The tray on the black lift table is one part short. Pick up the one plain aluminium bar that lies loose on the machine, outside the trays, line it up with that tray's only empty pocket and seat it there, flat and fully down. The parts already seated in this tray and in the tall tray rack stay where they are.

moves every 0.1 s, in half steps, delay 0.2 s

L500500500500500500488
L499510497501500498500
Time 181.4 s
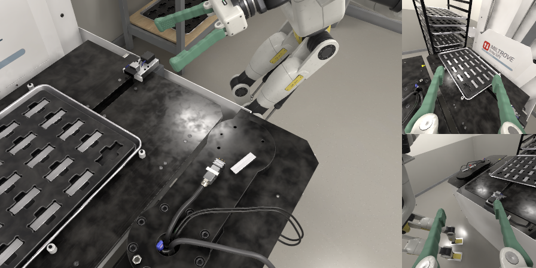C551 R479653555528542414405505471124e494644682 L488615401412539473471500596124e626587395

L494526494501500494477
L506542489504500488500
L528558481505500482475
L549568476507500474500
L563572475510500469488
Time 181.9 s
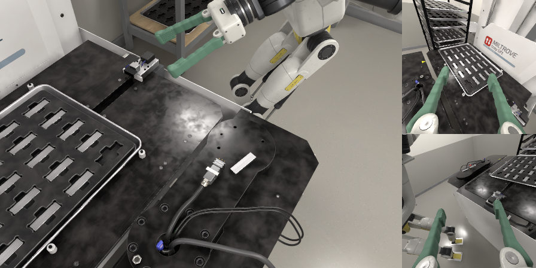C551 R479653555529542414405505471124e494644682 L489622399415545474471500596096e625587394

L566574474511496467500
L564572473511492467485
L562568474512486468500
L561564476512482468485e485492494
L562564477512480470500e481496492
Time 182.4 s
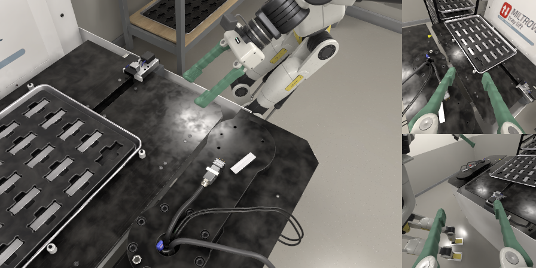C551 R479653555528542414404505471124e494644682 L506642392432570476467500594067e631581399

L563566475512478473485e483494493
L565570476510476476500e488492496
L568574475509474482500e497494501
L566576474506474489500
L561574476502476496500
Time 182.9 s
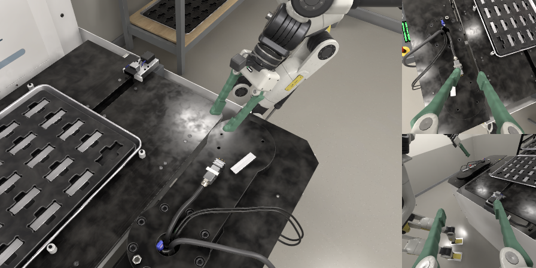C551 R479653555528542414404505471124e494644682 L523661386457586474448499585044e628578398

L551570482498482499500
L537562486498486499500
L525552491500490500500
L514542494
L506526497500498500500
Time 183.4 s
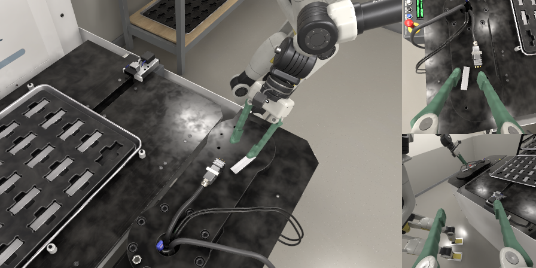C551 R479653555528542414404505471124e494644682 L537680380464588468433500575044e630578399

L503510499
hold
hold
L499502502
L500510500
L500518500
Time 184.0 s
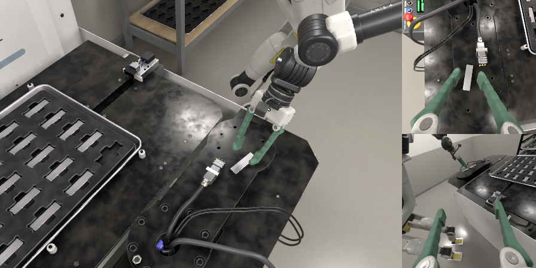C551 R479653555528542414404505471124e494644682 L538685380465588468432500574044e630579399

L499526502
L499532502
L500532500
L500528500
L500520500
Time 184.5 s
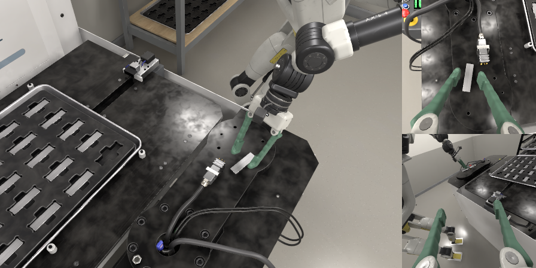C551 R479653555528542414404505471124e494644682 L538690380465588468432500573044e628581397

L502512501
L500506500
hold
L500500500
L500500500500500500460
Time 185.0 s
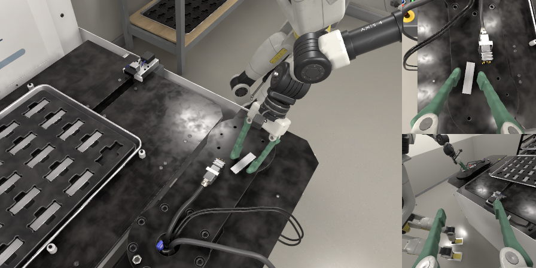C551 R479653555528542414404505471124e494644682 L538695380465588468432500574044e626583396

L500500500500500500460
L500500500500500500460
L500500500500500500460
hold
hold
hold
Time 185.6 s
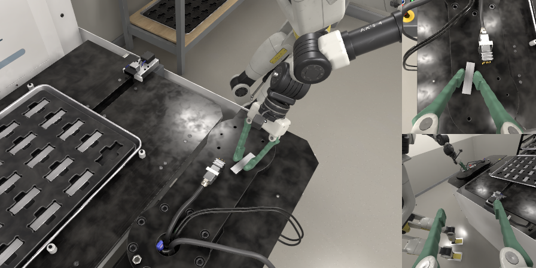C551 R479653555528542414404505471124e494644682 L538695380465588468432500574021e626583396

hold
L500498500
L500492500
L500484500e507500504
L500472500e510494507
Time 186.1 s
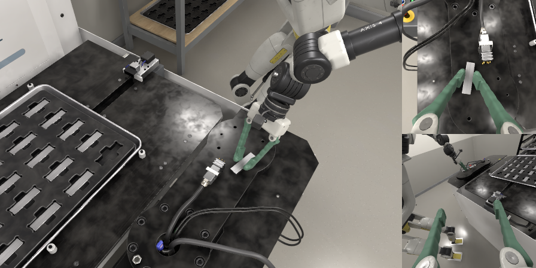C551 R479653555528542414404505471124e494644682 L538695380465588468432500574020e626583396

L500464500e511490508
L499466502
L499470502
L500484500
hold
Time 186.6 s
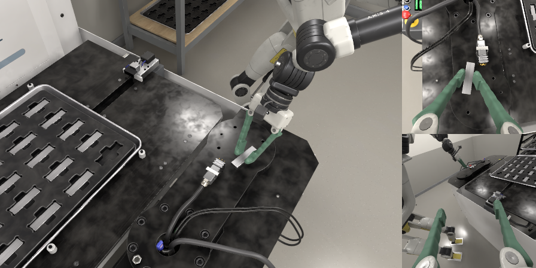C551 R479653555528542414404505471124e494644682 L538687380465588468432500574020e629581398

hold
hold
L482494500
L464488499
L443490501
L425492505
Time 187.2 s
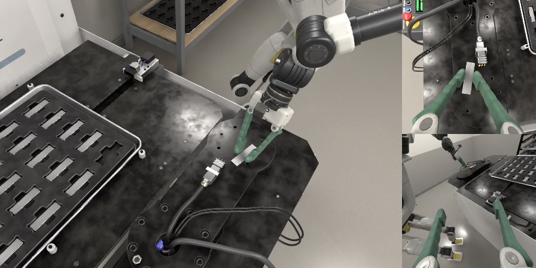C551 R479653555528542414404505471124e494644682 L536685380464588468432500574020e629581397

L412496508
L403498512
L399500514
L401504515
L418506513
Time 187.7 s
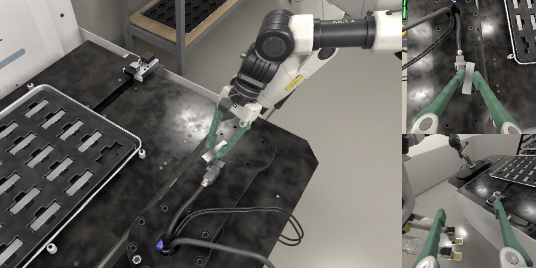C551 R479653555528542414404505471124e494644682 L515683382465588469433499574020e611596388

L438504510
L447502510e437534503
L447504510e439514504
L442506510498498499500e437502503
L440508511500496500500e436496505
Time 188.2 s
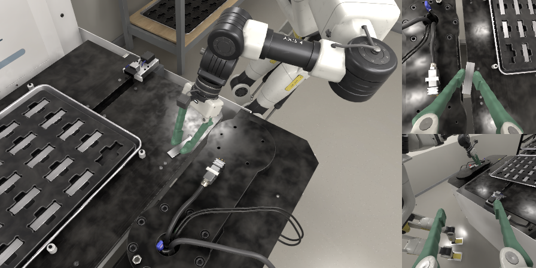C551 R479653555528542414404505471124e494644682 L495685385465588468432500574020e588616386

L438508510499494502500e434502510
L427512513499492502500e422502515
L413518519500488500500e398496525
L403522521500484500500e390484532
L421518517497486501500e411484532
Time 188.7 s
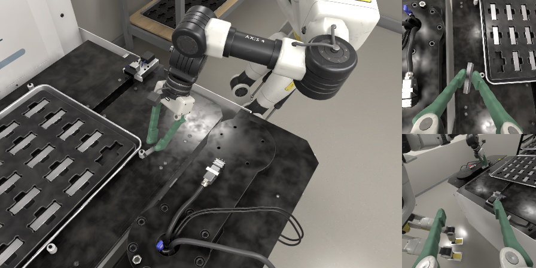C551 R479653555528542414404504471124e494644682 L477687388466588467429500570000e568616389

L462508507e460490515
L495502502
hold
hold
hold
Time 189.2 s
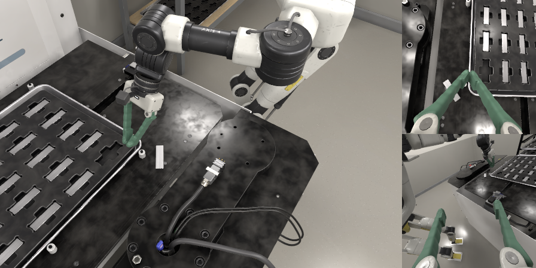C551 R479653556528542414404505471124e494644682 L461691391470588463423501564000e550613394

L506504501500494500510
L515506501500486500518e495492502
L522506501500478500500e486484506
L524504502500474500526e476474510
L525504504500470500500e470456514
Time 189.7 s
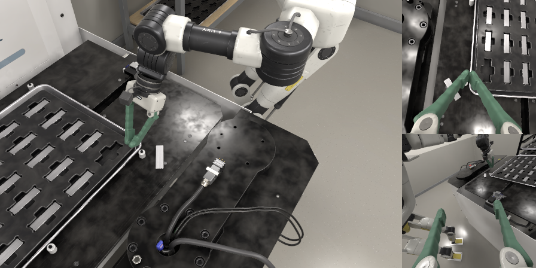C551 R479653555528542414404505471124e494644682 L463691392471588461420500560000e550613394

L527502505501466498515e466446518
L529496502501462498500e464442521
L529494502500462500511e462446525
L528492503500464500500e463448528
L528490503501464498500e468454526
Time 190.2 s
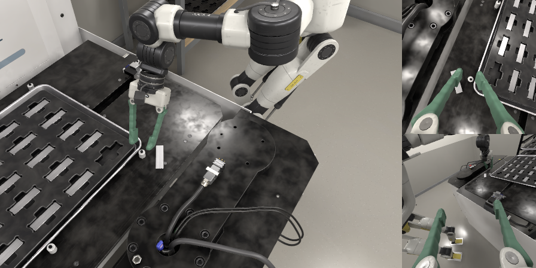C551 R479653555528542414405504471124e494644682 L470692392484588455406500533035e543601398

L529494504501464498500e467462528
L528504506501466498500e471472525
L522522505500476500500e473486522
L514538503500486500500e478500516
L508542502501494498500e484514509
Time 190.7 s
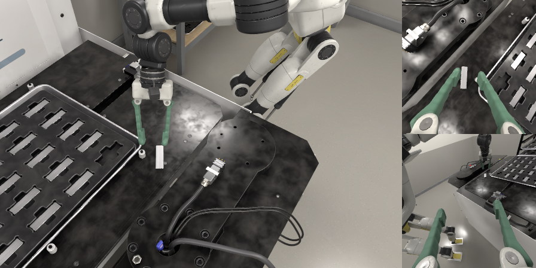C551 R479653555528542414405505471124e494644682 L478691393500588452400500500045e535589405

L502536501e491514504
L500520500500500500500
hold
L499498502
hold
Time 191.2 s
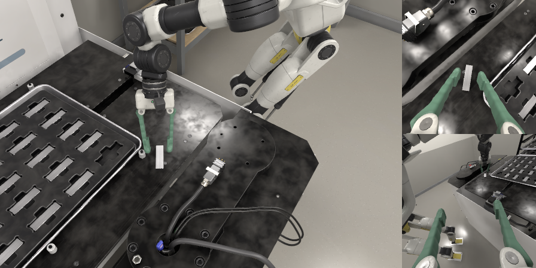C551 R479653555528542414404505471124e494644682 L480700394504588452400501493045e531591407

L500502500
L500510500
L500518500
L502528501
L502534501
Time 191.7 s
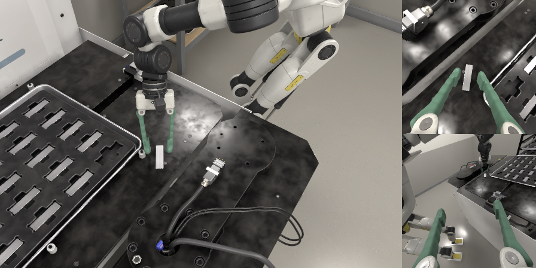C551 R479653555528542414404505471124e494644682 L480701394504588452400500493045e531592407

L500532500
L500526500
L500520500
L500514500
L500506500
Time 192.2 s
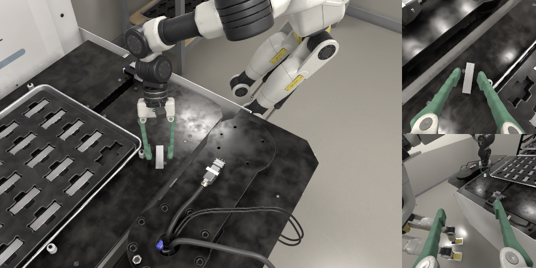C551 R479653555528542414404505471124e494644682 L480709394504588452400500493045e529597408

hold
L500500500500500500460
L500500500500500500460
L500500500500500500460
L500500500500500500465
hold
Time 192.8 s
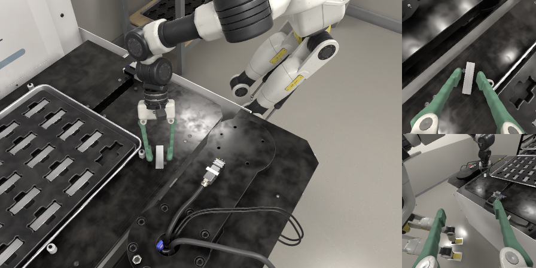C551 R479653555528542414404505471124e494644682 L480711394504588452400500493035e529598408

hold
hold
L500492500
L500484500
L500474500
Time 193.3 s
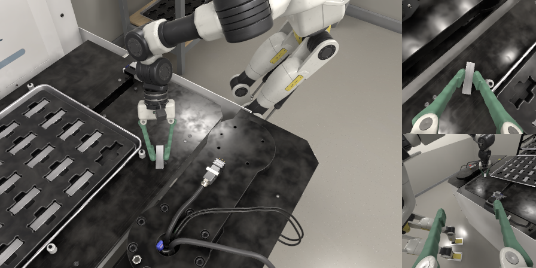C551 R479653555528542414404505471124e494644682 L480711394504588452400500493020e528598408

L502466501
L502464501500500500500
L500470500
L500484500
hold
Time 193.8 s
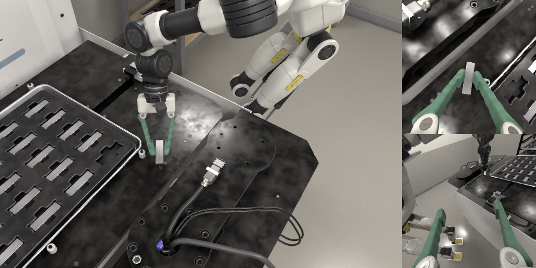C551 R479653555528542414404505471124e494644682 L480703394503588452400500493020e531594407

hold
L484488500500506500500
L468476501500514500500e496480507
L456472502500520500500e492476511
L449476502500526500500
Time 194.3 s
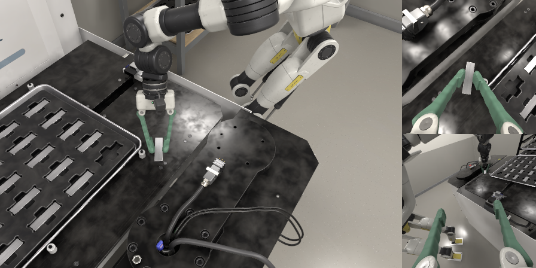C551 R479653555528542414404505471124e494644682 L479700394502588452400500495020e531593407

L438480501499532502500
L434484501499534502500
L434490501500536500500
L433496503500536500500
L435504504501536503500e499518497
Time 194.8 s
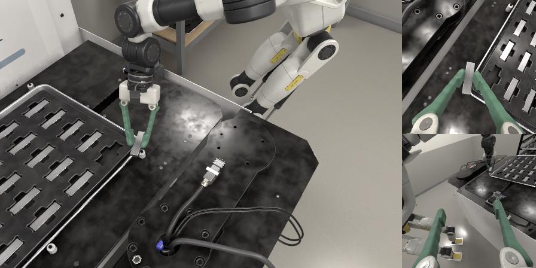C551 R479653555528542414404505471124e494644682 L464694394490588453402500521020e529588409

L436512502501534503500e499534493
L444526499499528502500e495540497
L456540502499522502500e490540502
L470534502501512503500
L488534501
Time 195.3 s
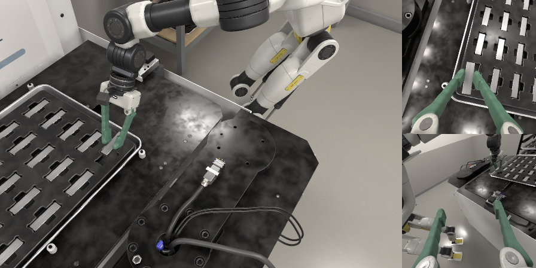C551 R479653555529542414404505471124e494644682 L447697395477588459414501550020e526595410

L496518500
hold
hold
L502502501
L502506501
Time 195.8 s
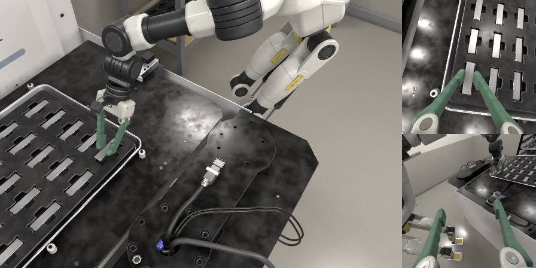C551 R479653555528542414404505471124e494644682 L442703395474588460416500555020e525599411

L502508501
L503510499
L503510499
L502510501
L499508502
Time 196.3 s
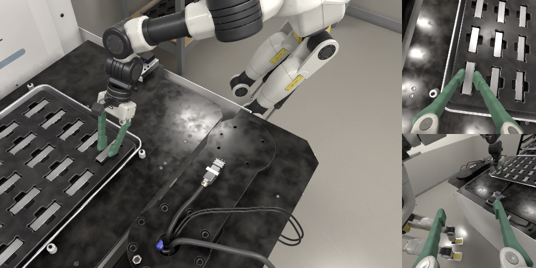C551 R479653555528542414404505471124e494644682 L443705395474588460416500555020e525600411

L499508502
L500508500
L500506500
hold
hold
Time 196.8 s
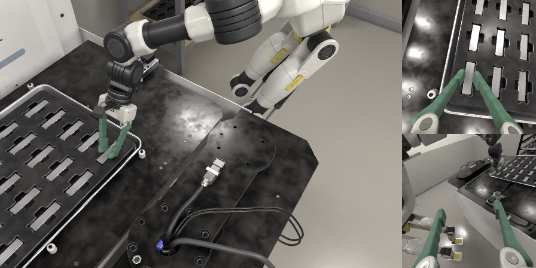C551 R479653555528542414404505471124e494644682 L443708395474588460416500555020e524602411

hold
L500500500500500500510
L500500500500500500505
L500500500
hold
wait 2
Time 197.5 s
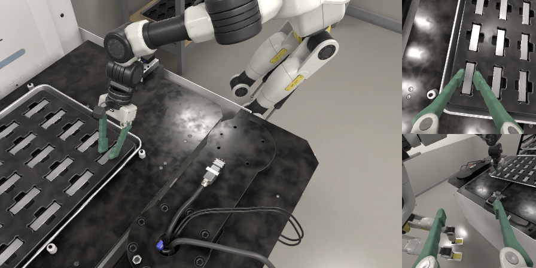C551 R479653555528542414404505471124e494644682 L443708395474588460416500555022e524602411

L500498500
L500494500
L500486500
L500476500
L502464501
L504462505
L505454507
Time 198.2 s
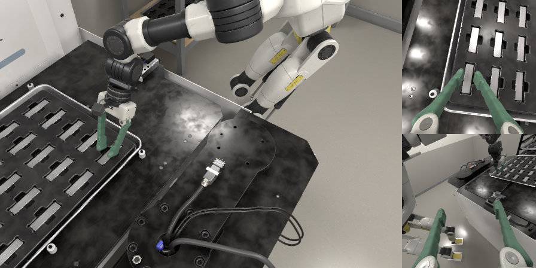C551 R479653555528542414404505471124e494644682 L443704395473588460416500555025e525600411

L508444511e507460499
L514440521498500499540e510458498
L519442528498500499540
L522452532501500498540
L519460528501500498540
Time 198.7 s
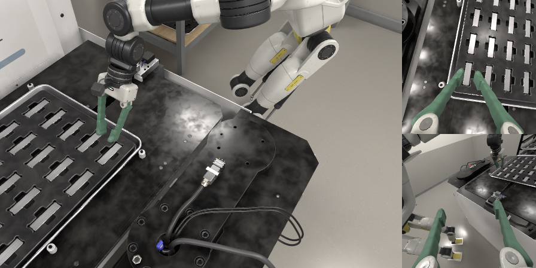C551 R479653555529542414405505471124e494644682 L445690399473588460417500555030e528592410

L514474521501498498540
L509484514500498500527
L504492509
hold
L502500501
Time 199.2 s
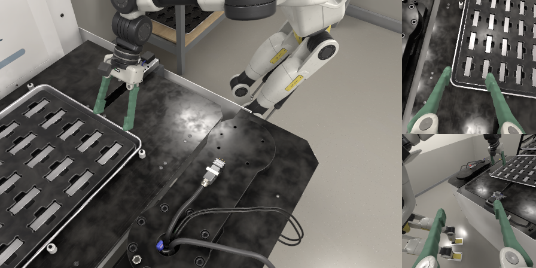C551 R479653555528542414405505471124e494644682 L449682405473588460416500555090e530586409

hold
hold
hold
hold
hold
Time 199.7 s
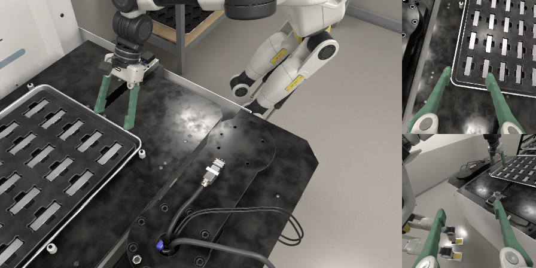C551 R479653555528542414404505471124e494644682 L450681405474588460416500554090e530586409

hold
hold
hold
hold
hold
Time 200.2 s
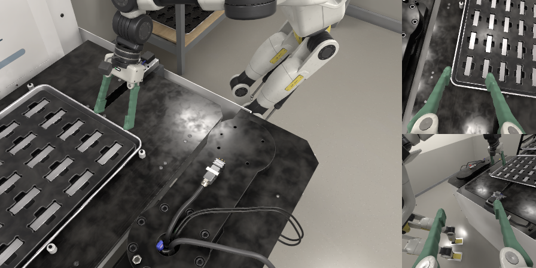C551 R479653555528542414404505471124e494644682 L450681405474588460416500554090e530586409

done
